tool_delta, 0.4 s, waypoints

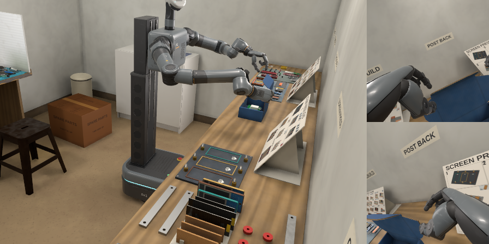R 476 557 1566, 34 50 79, 92 -1 -39, 18, tips 17 22 123, 26 70 125, 6 44 75, -13 40 67. L 518 491 1863, 32 85 -43, -82 47 32, 18, tips 17 -22 123, 26 -71 125, 6 -43 75, -13 -40 66. Base. Camera 1574, 3 43 90, 100 -7 0

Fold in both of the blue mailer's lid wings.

R500500499500500500499t500500500i500500500m500499500r500500499 L412496485474543490501t500500500i500500500m500499499r500500500 B500500500
